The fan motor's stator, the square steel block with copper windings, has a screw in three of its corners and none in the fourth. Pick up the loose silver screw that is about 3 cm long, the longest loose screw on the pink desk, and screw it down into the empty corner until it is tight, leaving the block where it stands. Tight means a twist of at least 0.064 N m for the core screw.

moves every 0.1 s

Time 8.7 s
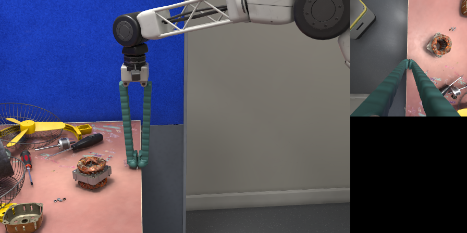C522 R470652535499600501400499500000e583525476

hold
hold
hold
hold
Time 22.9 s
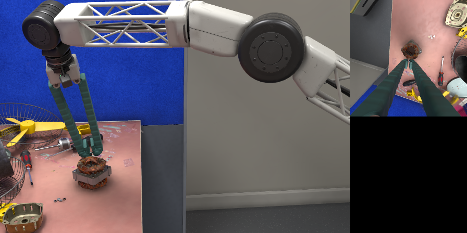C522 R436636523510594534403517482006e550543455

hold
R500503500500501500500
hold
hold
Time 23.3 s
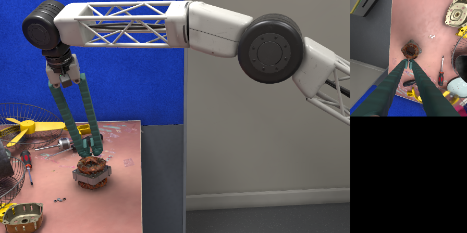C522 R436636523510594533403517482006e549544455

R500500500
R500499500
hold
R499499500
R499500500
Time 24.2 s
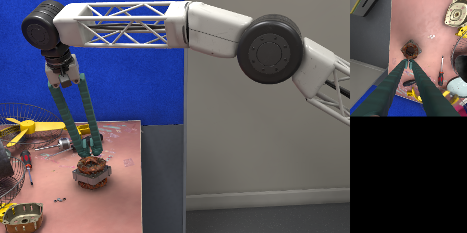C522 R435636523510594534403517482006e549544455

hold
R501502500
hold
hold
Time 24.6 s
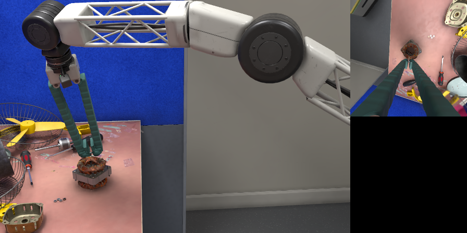C522 R435636523510594534403516482006e550543455

hold
R501503500
hold
hold
R500500500
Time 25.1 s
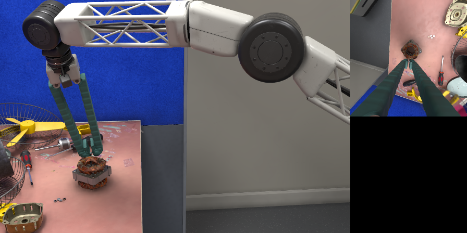C522 R436636523510594534403516482006e550543455

R500499500
R501498500
hold
R500499500
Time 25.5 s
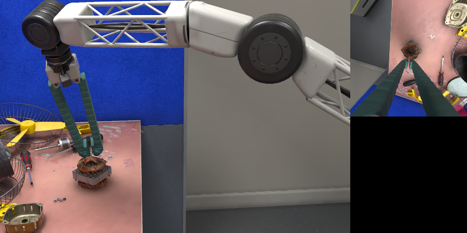C522 R436636523510594534403517482006e550543455

R500501500
R500502500
R500503499
hold
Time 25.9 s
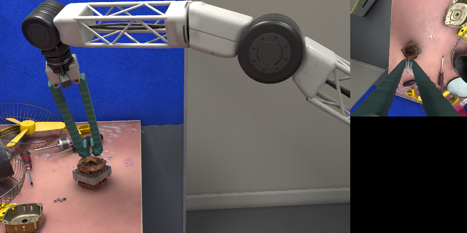C522 R436636523510594534403517482006e549544455

hold
R500500500
R500499500
R500498501
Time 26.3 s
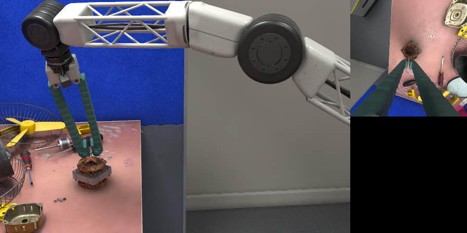C522 R436636523510594533403517482006e549544455

R501498502
R501500502
R500501501
R500502500
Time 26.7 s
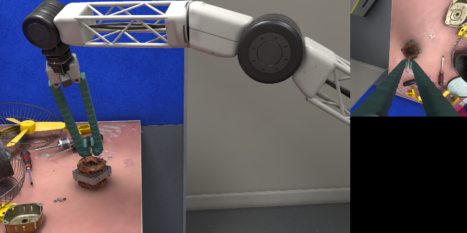C522 R436636523510594533403517482006e549544455

R500503500
hold
hold
hold
R500501500
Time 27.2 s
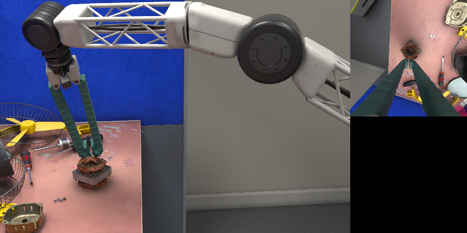C522 R436637523510594534403517482006e549544455

R500503499
hold
hold
hold
R500500500500500500512
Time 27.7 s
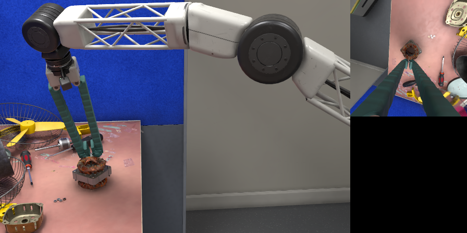C522 R436638523510594534403517482006e549544455

hold
hold
hold
hold
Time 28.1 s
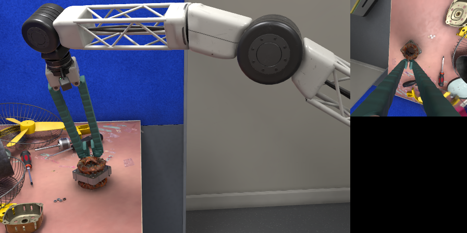C522 R435638523510594534403517482012e549544455

hold
hold
hold
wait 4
R500494502
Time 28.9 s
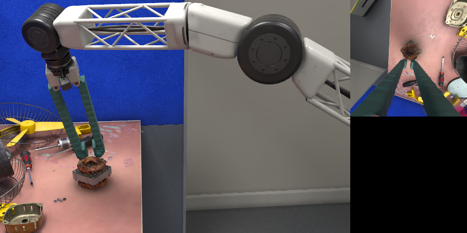C522 R435637523510594534403517482018e549544455

R499489504
R499483504
R499481503
R494480503501499501500
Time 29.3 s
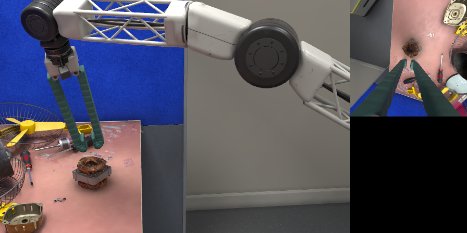C522 R435630524510594534403516482018e548546456

R486484504503498503528
R474489504506496505500
R462494505509494507500
R451500505512492509500
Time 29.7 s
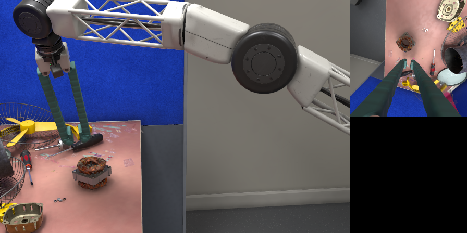C522 R422626526500591542403511477019e546548453

R445502506514491510500
R444504506515491511500
R445508506515491511500
R450510506514492510500
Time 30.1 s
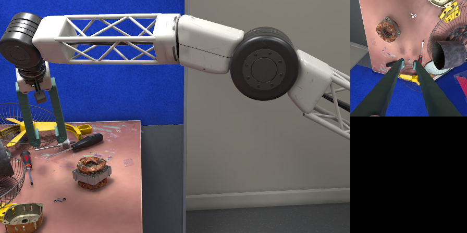C522 R399629529483579558406504467046e544549445

R454515506512493509500
R461517506510494507500
R468515505509494506500
R478512503507496505500
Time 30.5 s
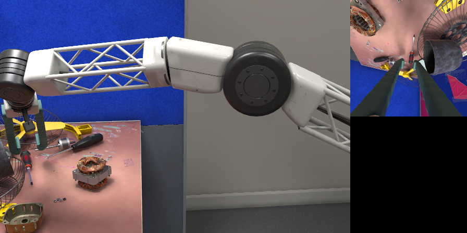C522 R384636531473569567408502461046e540556441

R488505502504497504500
R495501501
hold
R500500500
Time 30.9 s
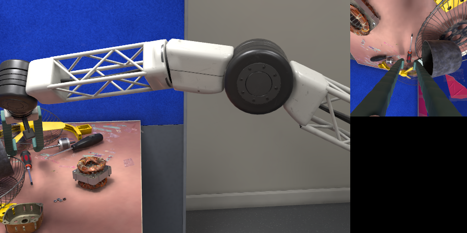C522 R382637531470567568409500459046e541554440

hold
hold
R497506507499500500500
R494513514498500499500
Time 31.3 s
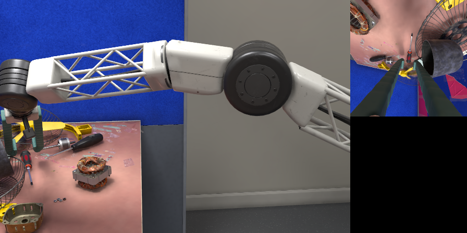C522 R381638533470568567409500459046e540555441

R493517517498499499500
R493514516498499499500
R493513516
R493518516499499500500
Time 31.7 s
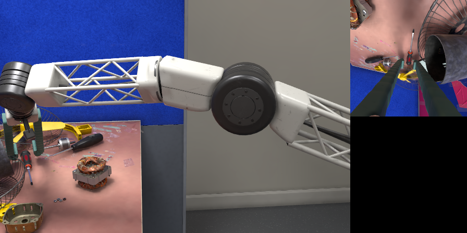C522 R378646540471571565409500458046e536568447

R495512510
R497509506
R498510503500500500500
R499509503
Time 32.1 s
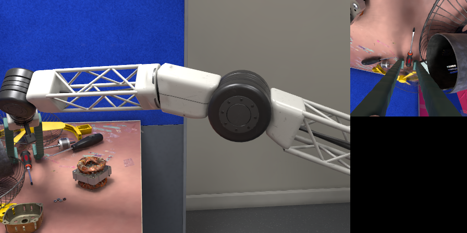C522 R377650542470571564409500458046e535573449

R499506502
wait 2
R500501501500500500490
R500501501500500500490
R500501501500500500490
hold
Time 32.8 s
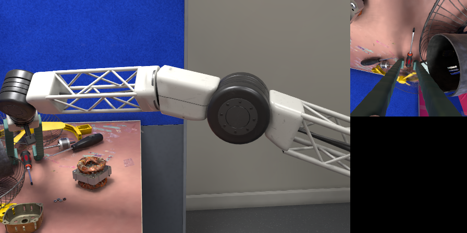C522 R377651543470571564409500458046e534574449

hold
R500502501500500500460
R500502501500500500464
hold
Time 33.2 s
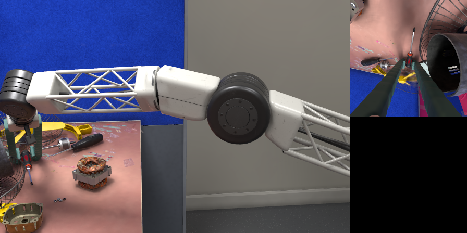C522 R377651543470571564409500458031e534574450

hold
hold
hold
hold
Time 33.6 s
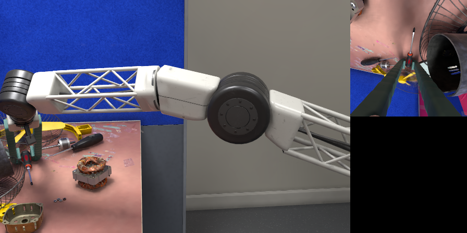C522 R377651543470571564409500458029e534574450

R503497496
R505492492
R507488489
R507486489
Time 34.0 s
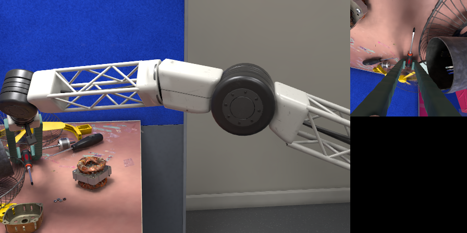C522 R378648540470570565409500458029e536567447

R507479490
R507471491
R508467492
R508469493
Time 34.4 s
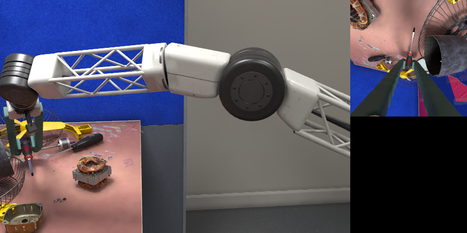C522 R381638536470571564409500458029e539559445

R512471494
R518475497500502499500
R530481503499504499500
R542489508498506499500
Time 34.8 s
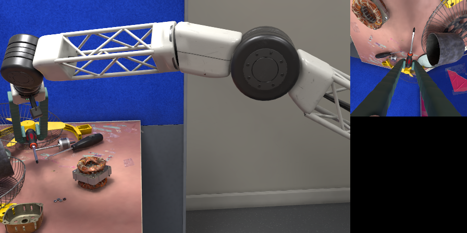C522 R389628535472570565408500460029e545546444

R552494512498507499500
R557497514498508499500
R559499515498509498500
R560499515498509498500
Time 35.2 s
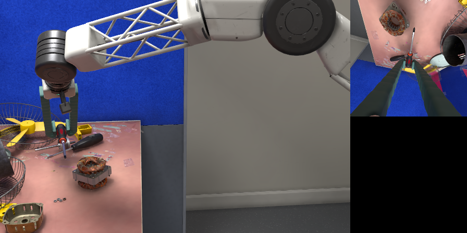C522 R412626541477570567405499469029e559525445

R559499516498510498500
R558499516499510498500
R554502514499509498500
R548506512500508498500
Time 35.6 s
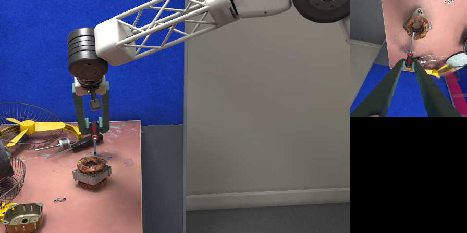C522 R437626547485571569402499480029e571511446

R537513510499506498500
R527519508500505499500
R518525505500504499500
R513529503
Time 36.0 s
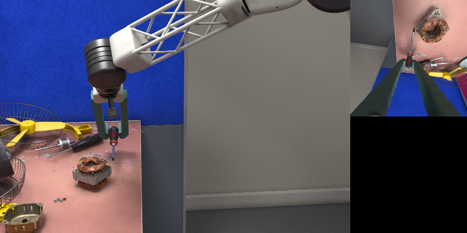C522 R450634551491571570401500487029e574509448

R511529503500502499500
R511528502499502500500
R509524501
R507518502500501500500
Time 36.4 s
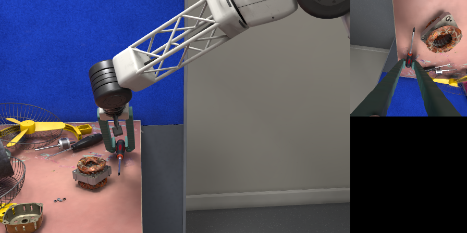C522 R454646552492571570401500489029e572511449

R504513501
R501512500
R500506500499500500500
hold
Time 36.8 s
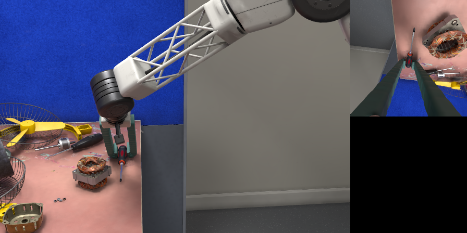C522 R455651552493571571400500490029e571513449

hold
hold
R500501500501500500512
hold
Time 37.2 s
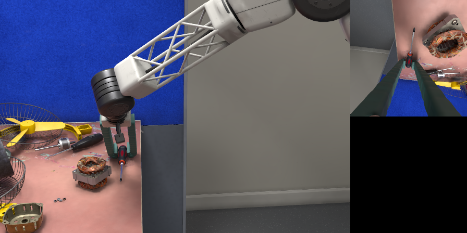C522 R455651552493571570401500490029e571513449

hold
hold
hold
hold
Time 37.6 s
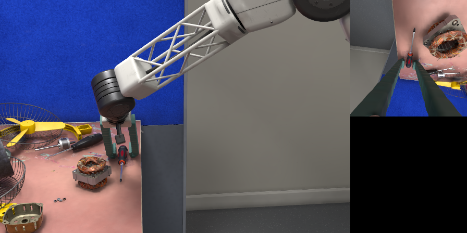C522 R455651552493571570401500490042e571512449

R500500501496500499500
R500499500489500499500
R501499500484500499500
R500500501482500499500
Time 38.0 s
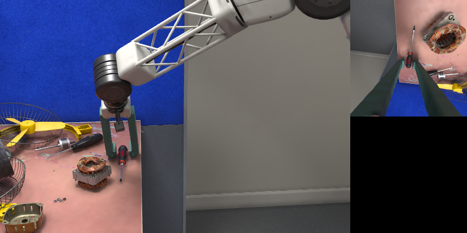C522 R455650552494579560400500490042e573512454

R499501500482500498500
R500501500482500498500
R501501499482500499500
R501501500482500499500
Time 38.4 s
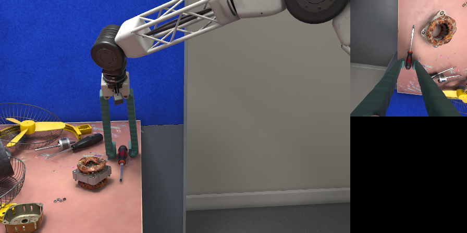C522 R455651551497593538400501490042e573516466

R500502500482500499500
R500503500482500499500
R501502499481500498500
R501502500481500498500
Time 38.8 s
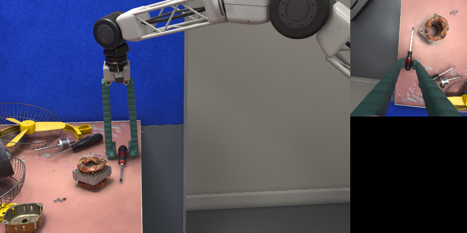C522 R455651551499599512400500490042e570528481

R500502500482500499500
R500500500483500499500
R501501500485500498500
R502504500
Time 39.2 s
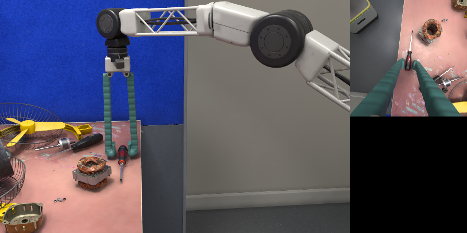C522 R455652551501599489401500490042e564549497

R502504499
hold
R501503501
R501501501500500500500
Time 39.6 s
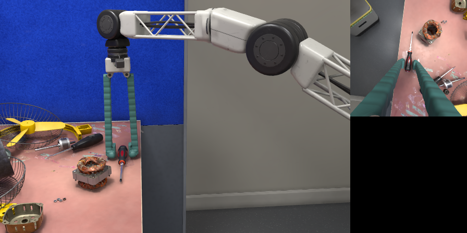C522 R455652551502599486401500490042e563552498

R501501501500500500490
R501501501500500500490
R500501501500500500460
hold
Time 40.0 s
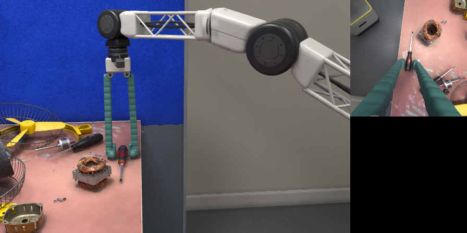C522 R455652551501599486401500490042e563552499

hold
hold
hold
R501502500
